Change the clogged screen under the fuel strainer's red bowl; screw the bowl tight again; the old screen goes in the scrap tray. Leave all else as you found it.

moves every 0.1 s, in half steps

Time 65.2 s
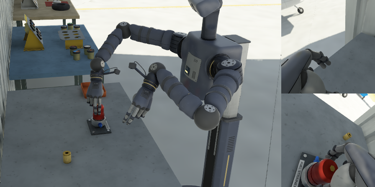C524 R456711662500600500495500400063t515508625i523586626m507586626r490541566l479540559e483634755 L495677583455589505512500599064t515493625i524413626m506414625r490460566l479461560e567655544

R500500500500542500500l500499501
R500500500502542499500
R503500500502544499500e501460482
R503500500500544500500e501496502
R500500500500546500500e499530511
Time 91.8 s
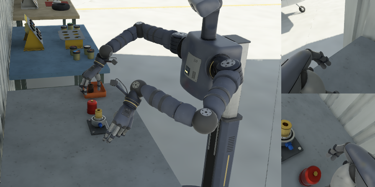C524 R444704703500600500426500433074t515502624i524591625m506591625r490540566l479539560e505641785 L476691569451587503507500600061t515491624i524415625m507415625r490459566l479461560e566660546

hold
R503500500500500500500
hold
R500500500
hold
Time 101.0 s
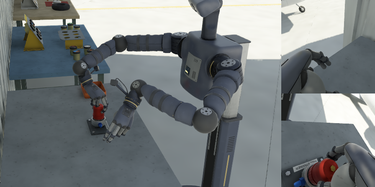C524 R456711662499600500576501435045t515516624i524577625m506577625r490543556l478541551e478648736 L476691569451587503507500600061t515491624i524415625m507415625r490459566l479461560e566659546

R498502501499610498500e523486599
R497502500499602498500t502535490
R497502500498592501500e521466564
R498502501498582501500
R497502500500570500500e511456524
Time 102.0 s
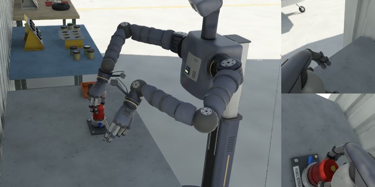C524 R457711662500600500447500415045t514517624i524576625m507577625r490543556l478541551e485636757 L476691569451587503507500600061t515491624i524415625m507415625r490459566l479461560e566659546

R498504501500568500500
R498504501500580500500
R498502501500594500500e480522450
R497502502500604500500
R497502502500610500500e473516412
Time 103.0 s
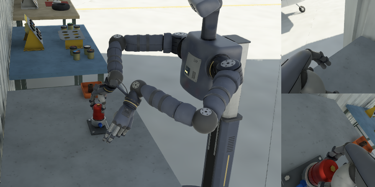C524 R456711662500600500435500576045t514516624i524576625m507577625r490543556l478541551e476644723 L476691569451587503507500600061t515491624i524415625m507415625r490459566l479461560e565659546

R500496503502608499500e505448418 Le500498500
R501494502500590500500e507454434
R501492502500566500500t504534491e508464458
R501492502499536498500e505480476
hold
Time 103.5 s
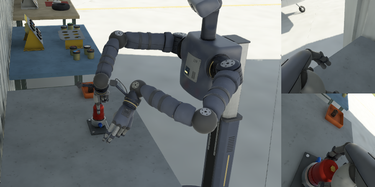C524 R456711662500600500491500600046t514516624i524576625m506577625r490543556l478541551e478634708 L476691569451587503507500600061t515491624i524415625m507415625r490459566l479461560e565659546

R501492502500502500500
hold
Rt503528493i499487497m500487496
R501494502t501511499i499495500m500495499
R501496502t500499500i500501500m500501500
R501498502498496501500t500498500i500502500m500502500
R500500500500492500500t500498500i500503500m500503500
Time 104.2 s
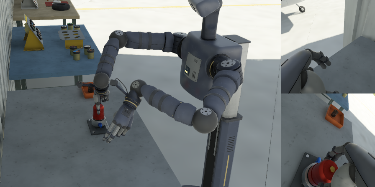C524 R456710662500600500489500599051t514513625i524578625m507579625r490543556l478541551e478634708 L476691569451587503507500600061t515491624i524415625m507415625r490459566l479461560e565659546

R502502499500476500500t500497500i500504500m500504500
R503502500500454500500t501492499i500508500m500508500r500499502l501498502
R501502502500428500500t501494500i500506500m500505500r500498506l500498505
R501500502500404500500t501497500r500499505e498468544
R501500502500394500500t500501500r500499503
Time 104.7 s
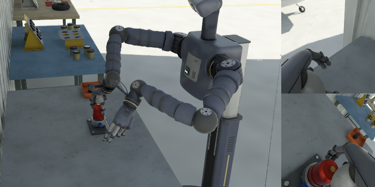C524 R456711662500600500432500574064t515506624i524585625m507585625r490541561l478539555e477630714 L476691569451587503507500600061t515491624i524415625m507415625r490459566l479461560e566659546

R501500502500392500500r500500502l500500502e502466569
R500500500500392500500r500500502
R500498500500392500500r500500502l501500502
R501500502500392500500r500500502e512506604
R501500502500392500500r500500502l501500502
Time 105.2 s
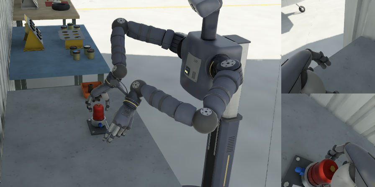C524 R457711662500600501402500480063t515508624i524585625m507585625r490541564l479539558e479625737 L476691569451587503507500600061t515491624i524415625m507415625r490459566l479461560e566659546

R498500501498396501500r500500502l500500502
R498500501497400500500e522484561
R498500501499422498500r500499501
R496498498498448501500
R497500500500462500500
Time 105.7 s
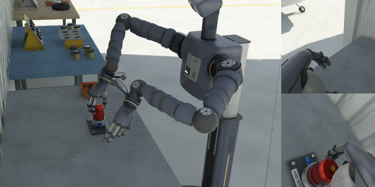C524 R457711662500600500440500420063t515508624i524585625m507585625r490540566l478539559e484622750 L476691569451587503507500600061t515491624i524415625m507415625r490459566l479461560e566659546

R498500501500466500500
R498498501500466500500
R498498501500466500500e501482489
R497498500500464500500e499518511
R499502498500462500500
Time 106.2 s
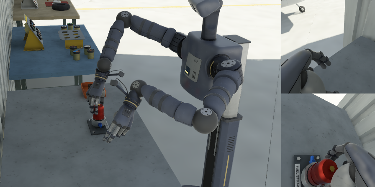C524 R456711662500600500470500405063t515508624i524585625m507585625r490540566l479539559e484618748 L476691569451587503507500600061t515491624i524415625m507415625r490459566l479461560e565659546

R500502500500460500500e496576538
R501500502500458500500
R500500503500458500500e498566517
R500498500500450500500e495568504
R500500500500430500500e493584488 Le500498500
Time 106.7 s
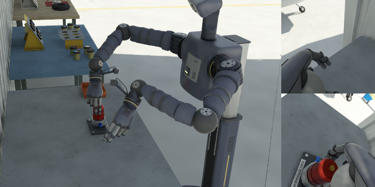C524 R456710662500600501513501401063t515508624i524585625m507585625r490540566l479539559e483637754 L476691569451587503507500600061t515491624i524415625m507415625r490459566l479461560e565660546

R500500500498410501500
R500502500500398500500
R500500497500392500500
R500498497500390500500
R500498497501390502500t500502500e486500393
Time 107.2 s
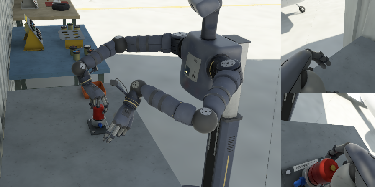C524 R456711662501600499589499455063t515508624i524585625m507585625r490540566l479539559e478649735 L476691569451587503507500600061t515491624i524415625m507415625r490459566l479461560e565659546

R502498499501390502500t500506500i500497500m500497500l500500499
R500498500501394502500t500504500l501500500e499488403
R498498501502412503500t500511500i500489500m500489500
R497496500502436503500t500507500i500491500m500491500
R498498501501466502500t501515498i499494499m500494498r500500499l500500499
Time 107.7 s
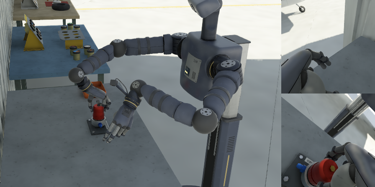C524 R457711662501600499595499531048t515514625i524578626m507578626r490540566l479539559e477648713 L476691569451587503507500600061t515491624i524415625m507415625r490459566l479461560e565659546

R498498501t502531493i498489498m499489496r500500497l500500497
R498498501501498502500t504546483i498480495m499481493
Rt504544484r500500497l501500497
R501498502501504502500t505546482i498474494m500476492r500500497
R501498502501524502500l500500498
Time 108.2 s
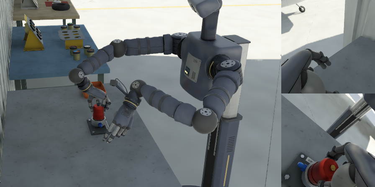C524 R456711662500600500595500530045t515518624i524578625m506577625r490540561l479539555e477648712 L476691569451587503507500600061t515491624i524415625m507415625r490459566l479461560e565659546

R501498502500548500500t505545482i498475494m500477492r500500497l500500498
R501498502500576500500t504542485i498478495m499479494l500500498e498502560
R501500502500598500500t504538487i498480495m499481494r500501497l500501498
R501500502498608501500t504534489i498482496m499483495l500501498e505500605
R501498502498610501500t504532491i498484497m500484496
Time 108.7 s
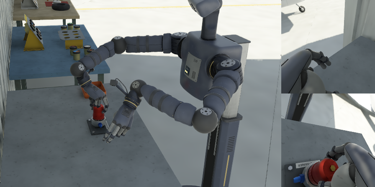C524 R456711662499600501587501451045t514517624i524577625m506577625r491540558l479540552e477649730 L476691569451587503507500600061t515491624i524415625m507415625r490459566l479461560e566659546

R500498500497610500500t504530492i498485497m500485496r499501499l500501499e517494605
R500500500497608500500t504529492m500486496l500501499
R500498500498600501500t503528493i498486498r499501499e524476585
R500498500500590500500t503530492i498484497r500501499l500501499e520460563
R500498500500580500500t504534490i498482496m500483495r500502499
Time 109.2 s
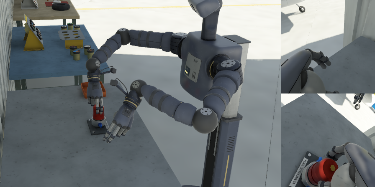C524 R456711662500600501513501401045t515517624i524578625m506578625r490542556l478542551e483643753 L476691569451587503507501600061t515491624i524415625m507415625r490459566l479461560e566660546

R500498500500570500500t504536489i498481496
R500498500497562500500m499482495e507458512
R500498500499558498500e504466505
R500498500500558500500e502490503
R500498500500560500500m500483495
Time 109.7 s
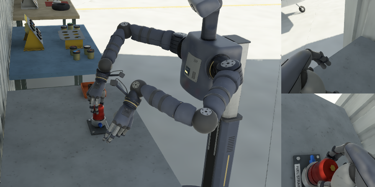C524 R456711662500600500457500410045t515517624i524577625m506577625r490543556l478542551e485635757 L476691569451587503507500600061t515491624i524415625m507415625r490459566l479461560e565659546

R500498500500564500500
R500500500500568500500
R499498498500580500500
R499498498500594500500
R499498498500604500500t504535489e474516429
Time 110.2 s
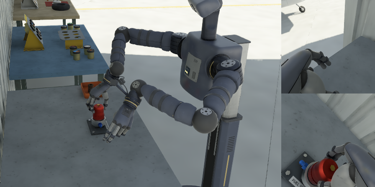C524 R457711662500600500407500463045t515517624i524577625m507577625r490543556l478542551e482641752 L476691569451587503507501600061t515491624i524415625m507415625r490459566l479461560e565659546

R499498498500608500500
R497498500500610500500e477514404
R497498500500612500500
R497498500500612500500e489520407
R497500500502610499500t504535490i498484497m499485496e494492406
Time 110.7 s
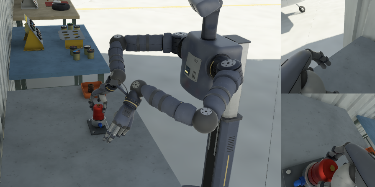C524 R457711662500600499421500561045t515517624i524577625m506577625r490543556l478542551e477646728 L476691569451587503507501600061t515491624i524415625m507415625r490459566l479461560e566659546

R497500500502610499500e498460408
R498498501502608499500e504450416 Le498498501
R498498501502592499500t504534491m500485496e507460434
R498498501499568498500e507468457
R498498501499538498500t504533491
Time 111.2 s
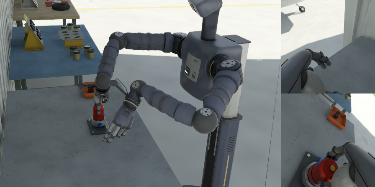C524 R456711662499600500488500599045t514517624i524577625m506577625r490543556l478542551e477636709 L476691569451587503507500600061t515491624i524415625m507415625r490459566l479461560e565659546

hold
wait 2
Rt503519497i499491499m500492498
Rt500502500i500499500m500499500
R498498501500498500500t500499500i500501500m500501500
R498498501500492500500t500498500i500503500m500503500
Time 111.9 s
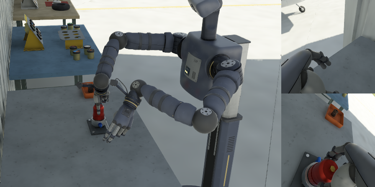C524 R456711662500600500489500599049t514514625i524578626m506578625r490543556l478542551e478636708 L476691569451587503507500600061t515491624i524415625m507415625r490459566l479461560e565659546

R500500500500474500500t500498500i500504500m500504500
R500500500500452500500t501493500i500507500m500507500r500499502l500499501e499478516
R501500502500424500500t501492500i500506500m500507500r500498504l500498504
R501498502498402501500t501495500m500504500r500497505l501497504
R503500500500394500500t500499500m500501500r500499506l501499505e499466558
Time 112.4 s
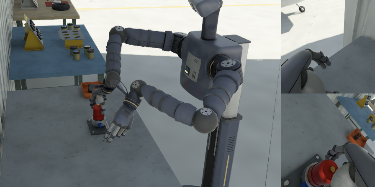C524 R456711662500600500431500572065t515506625i524586626m506586625r490540560l478539554e477630715 L476691569451587503507500600061t515491624i524415625m507415625r490459566l479461560e566659546

R500500500500392500500t500501500
R500500500500392500500r500500504l500500503e505474579
R501500502500392500500t500501500
R503500500500392500500r500500502l500500502e512506601
R501500502500392500500
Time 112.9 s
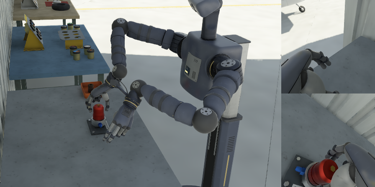C524 R457711662500600501402500478063t515507625i524586626m506586625r490540565l478539559e479625737 L476691569451587503507500600061t515491624i524415625m507415625r490459566l479461560e566659545

R498500501499396498500r500500501l501500501
R498500501499402498500e521484557
R497498500497424500500
R497498500497452500500
R497498500498466501500
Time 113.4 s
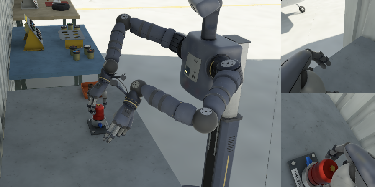C524 R457711662500600500440500420063t515507625i524586626m506586625r490540566l479539559e484622750 L476691569451587503507500600061t515491624i524415625m507415625r490459566l479461560e566659546

R498500501500468500500e503472488
R498500501500468500500
R500500500500468500500
R499500498500468500500e500490490
R496498498500466500500
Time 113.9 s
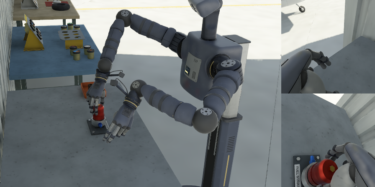C524 R456711662500600500467500406063t515507625i524586626m506586625r490540566l479539559e484616746 L476691569451587503507500600061t515491624i524415625m507415625r490459566l479461560e565659546

R498500501500462500500e496574544
R501502504500460500500
R501500504500460500500e499570528
R502498499500460500500e497564512
R500500497501444502500e494574499
